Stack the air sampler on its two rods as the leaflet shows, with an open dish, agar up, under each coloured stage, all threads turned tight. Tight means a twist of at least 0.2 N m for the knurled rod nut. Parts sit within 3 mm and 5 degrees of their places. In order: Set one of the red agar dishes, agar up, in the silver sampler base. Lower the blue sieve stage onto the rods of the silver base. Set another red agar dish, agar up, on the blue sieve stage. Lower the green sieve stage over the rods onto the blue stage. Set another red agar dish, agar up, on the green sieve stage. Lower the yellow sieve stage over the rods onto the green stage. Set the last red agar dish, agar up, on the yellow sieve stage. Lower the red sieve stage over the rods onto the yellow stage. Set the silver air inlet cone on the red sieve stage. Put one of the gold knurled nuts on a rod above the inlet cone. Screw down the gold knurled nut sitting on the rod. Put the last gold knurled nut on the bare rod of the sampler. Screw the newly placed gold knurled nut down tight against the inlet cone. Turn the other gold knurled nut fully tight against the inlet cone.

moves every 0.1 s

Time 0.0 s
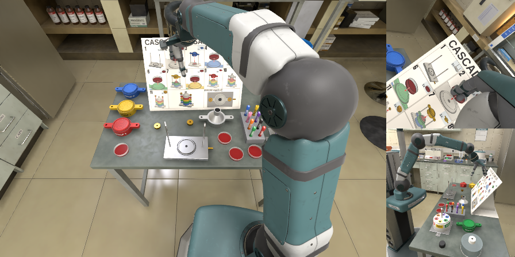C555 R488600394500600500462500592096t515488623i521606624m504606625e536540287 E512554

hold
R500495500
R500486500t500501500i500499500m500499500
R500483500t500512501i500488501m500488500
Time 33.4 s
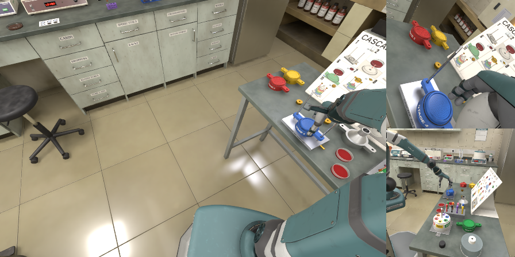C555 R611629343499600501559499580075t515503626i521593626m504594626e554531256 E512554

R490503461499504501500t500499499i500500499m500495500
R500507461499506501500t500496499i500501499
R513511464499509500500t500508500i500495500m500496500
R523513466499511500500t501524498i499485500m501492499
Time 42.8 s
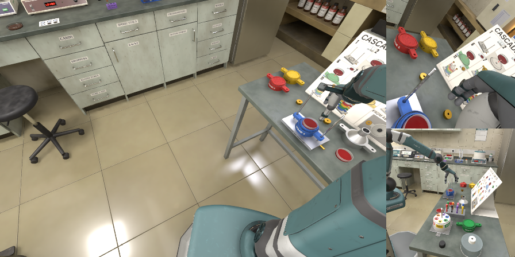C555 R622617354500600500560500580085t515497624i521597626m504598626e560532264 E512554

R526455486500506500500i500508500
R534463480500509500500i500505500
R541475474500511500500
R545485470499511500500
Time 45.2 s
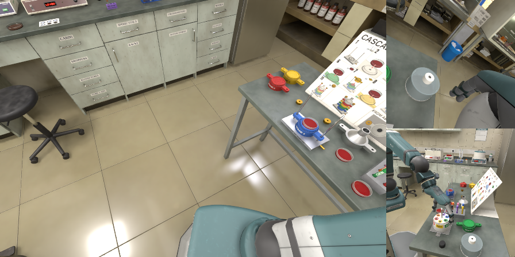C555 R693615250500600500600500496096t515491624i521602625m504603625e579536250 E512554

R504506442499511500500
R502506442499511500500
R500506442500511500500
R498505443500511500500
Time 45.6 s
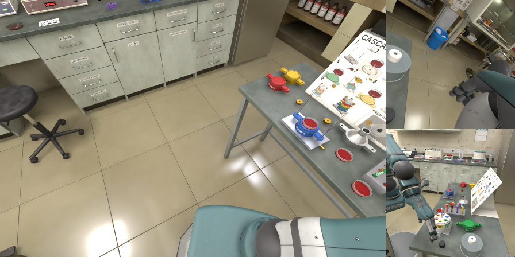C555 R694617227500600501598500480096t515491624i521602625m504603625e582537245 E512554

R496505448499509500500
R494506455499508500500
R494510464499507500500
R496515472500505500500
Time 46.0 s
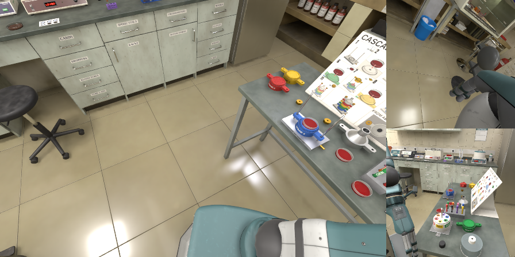C555 R692620210500600500595500470096t515491624i521602625m504603625e584538241 E512554

R497519482499503500500
R498519491
R499512496
hold
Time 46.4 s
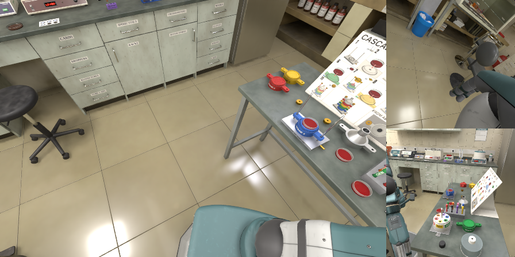C555 R691627207500600500595500468096t515491624i521602625m504603625e586540239 E512554

hold
hold
hold
B506500500
B515500500
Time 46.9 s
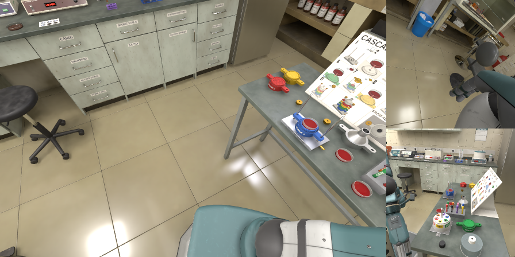C554 R691626207500600500595500468096t515491624i521602625m504603625e586540238 E512554

B527500501
B537500502
B547500503
B555500503
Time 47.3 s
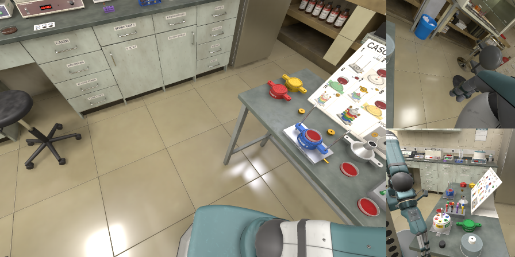C555 R691626207500600500595500468096t515491624i521602625m504603625e585539236 E512554

B562500503
B566500503
B569500504
B570500504
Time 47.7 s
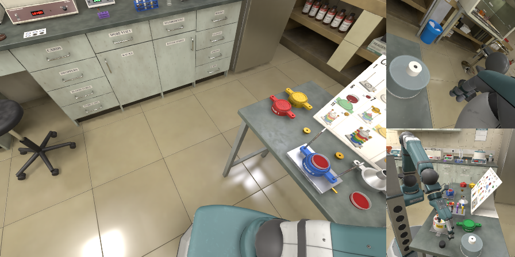C555 R691626206500600500595500468096t515491624i521602625m504603625e585539235 E512554

B569500503
B566500503
B561500503
B555500503
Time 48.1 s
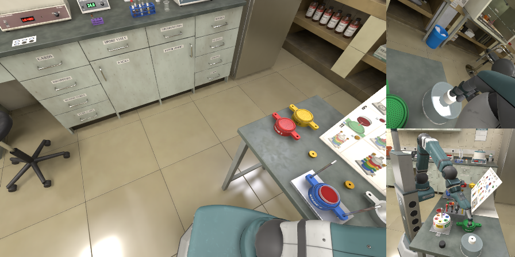C555 R691626206500600500595500468096t515491624i521602625m504603625e585539236 E512554

B547500502
B537500502
B527500501
B516500501
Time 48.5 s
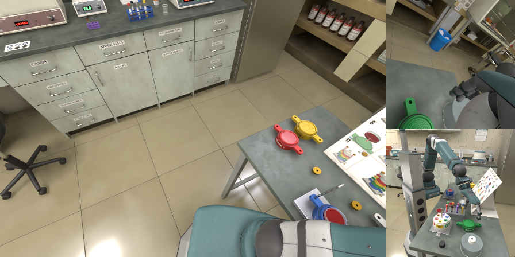C555 R691626206500600499595500468096t515491624i521602625m504603625e585539237 E512554

hold
hold
B495500499
B490500499
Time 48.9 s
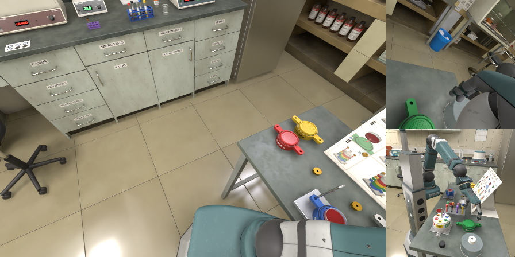C555 R691626206500600499595500468096t515491624i521602625m504603625e586539239 E512554

hold
hold
hold
hold
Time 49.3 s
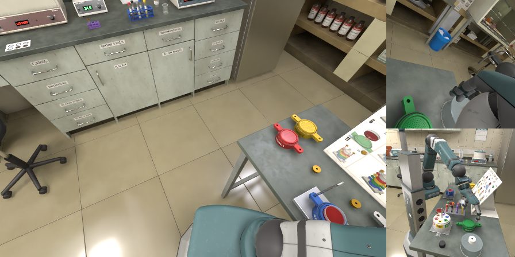C555 R691626206500600500595500468096t515491624i521602625m504603625e586539238 E512554

hold
hold
hold
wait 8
E493500
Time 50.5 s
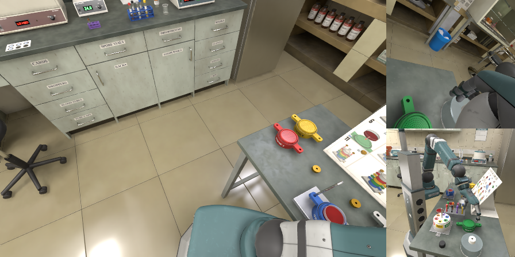C555 R691626206500600500595500468096t515491624i521602625m504603625e586539239 E512554

E473499
E442498
E408497
E378496
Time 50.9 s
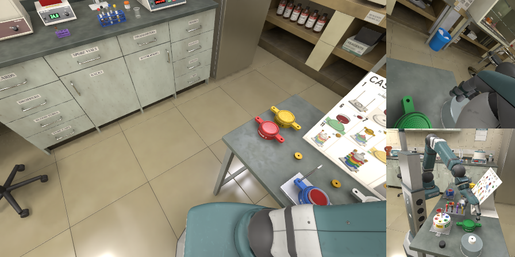C554 R692627242500600500599500486096t515491624i521602625m504603625e583540254 E501554

E356495
E345495
E346495
E359496
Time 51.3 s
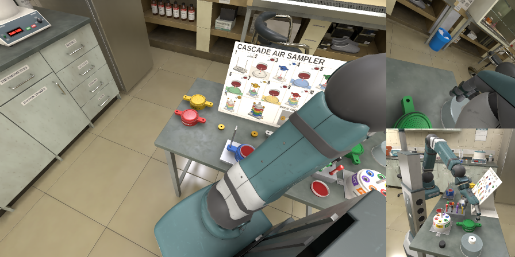C553 R651627349500600500589500546096t515491624i521602625m504603625e554540296 E466553

E383496
E415497
hold
hold
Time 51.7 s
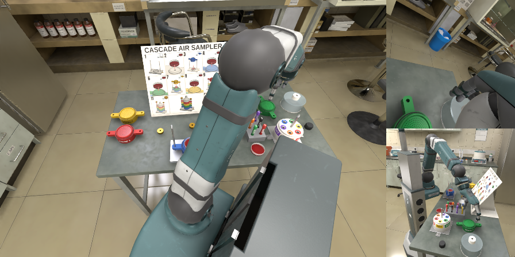C552 R589627400500600500562500578096t515491624i521602625m504603625e523540312 E442552

hold
hold
hold
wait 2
R499495500
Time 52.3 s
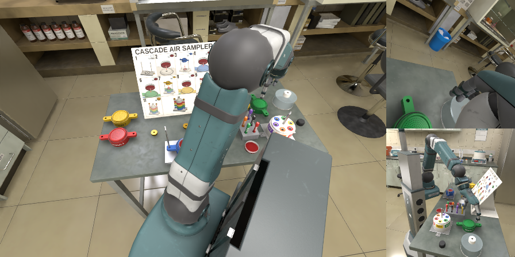C552 R584627402500600500560500580096t515491624i521602625m504603625e520540312 E440552

R498492500
R496500500
R495514500500499500500
R495526501
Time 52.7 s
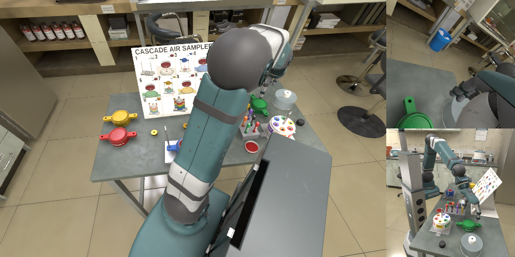C552 R583628402500600500560500580096t515491624i521602625m504603625e520540312 E440552

R495529501
R496525500
R498519500
R499510500500500500500
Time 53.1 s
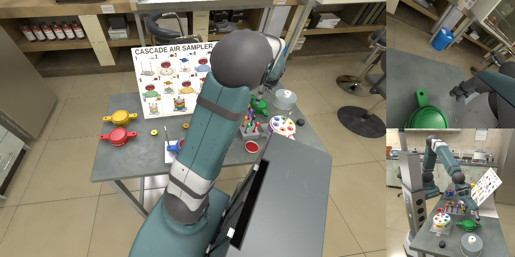C552 R581638402500600500559500581096t515491624i521602625m504603625e522542315 E440552

hold
hold
R500507500
R500515500
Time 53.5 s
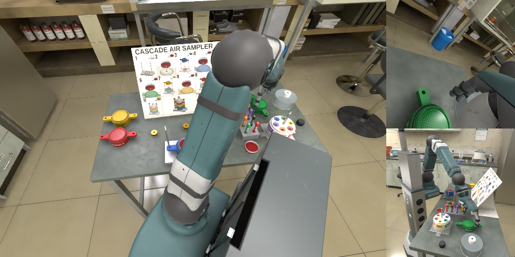C552 R581640402500600500559500581096t515491624i521602625m504603625e522542316 E440552

R500521500
R500520500
R500519500
R500514500
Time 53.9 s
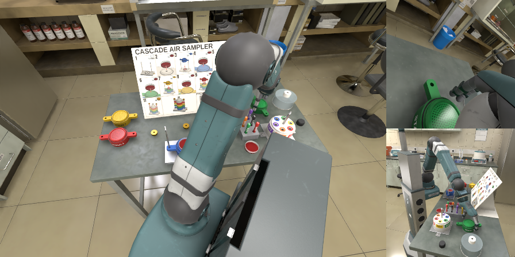C552 R581648402500600500559500581096t515491624i521602625m504603625e524545319 E440552

R500508500
hold
hold
R500500500
Rt500508501i500497500m500495500
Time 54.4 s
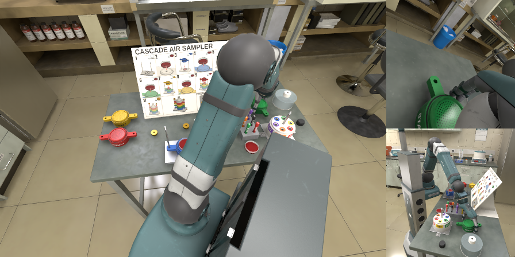C552 R581650402500600500559500581096t515491624i521602625m504603625e525545320 E440552

Ri500497500
Rt500507501m500495500
Rt499505500i500502499m500495500
Rt499504500i500508498m500495500
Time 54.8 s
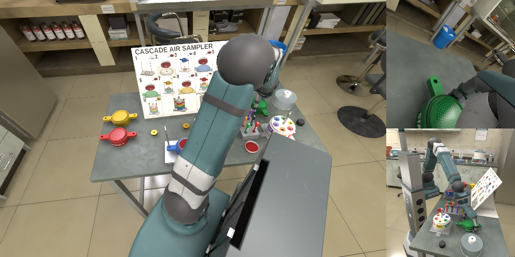C552 R581650402500600500559500581082t515499625i521596627m504597625e525545320 E440552

Rt500499500m500495500
Rm500495500
Rt500498500m500495500
Rm500495500
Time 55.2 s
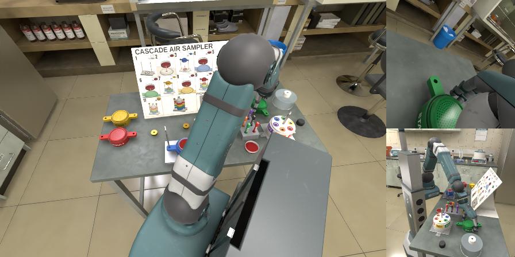C552 R581650402500600500559500581084t515498625i521603625m504591625e525545320 E440552

Rt500508501i500496501m500498500
Rt501525500i499485503m500494499
Rt502540497i499475504m500488499
Rt502540495i499478502m501484498
Rt502540494m501483498
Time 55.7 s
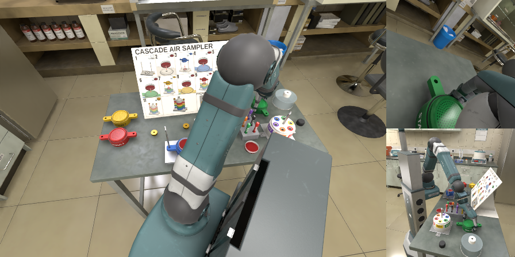C552 R581650402500600500559500581074t516502625i521593628m504589625e525545320 E440552

Rt502541494
Rm501485498
hold
R500499500
R500492500
R500483500
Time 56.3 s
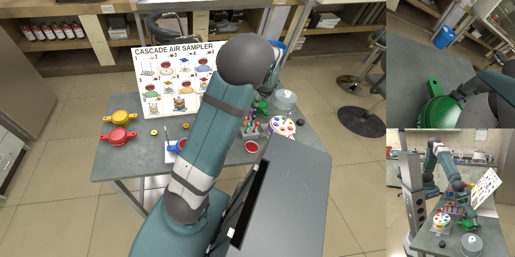C552 R581649402500600500559500581073t516502625i521592628m504589625e525545319 E440552

R500471500
R500463500
R500461500
R500464500
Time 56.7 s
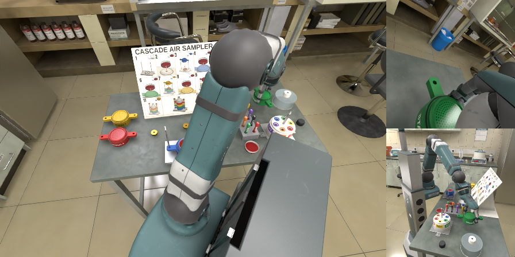C552 R581634402500600500559500581073t516502625i521592628m504589625e521541314 E440552

R500472500
R500481500
R500490500
hold
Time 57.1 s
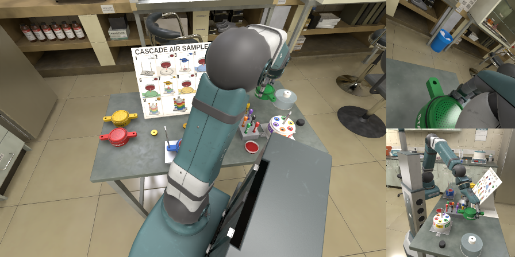C552 R581627402500600500559500581073t516502625i521592628m504589625e519540312 E440552

hold
hold
B498500500
B493500502
B485500504
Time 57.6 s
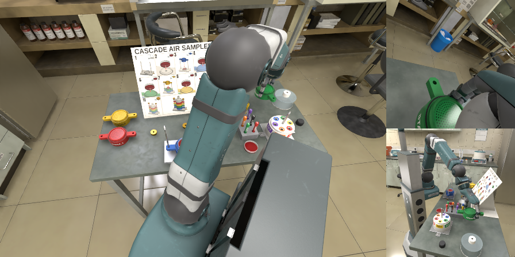C552 R581628402500600500559500581073t516502625i521592628m504589625e519540312 E440552

R501499499 B476500507
Rt501542494i499483501 B467500509
B460500511
B453499512
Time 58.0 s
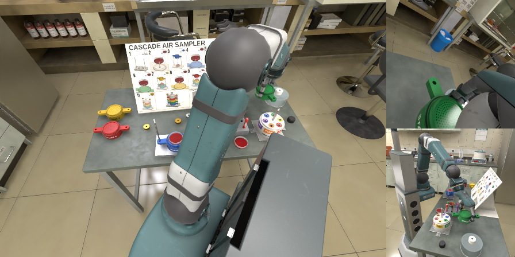C552 R581628402500600500559500581073t515502625i522592628m504589625e517540313 E440552

B447499514
B441499515
B437499515
B432499518
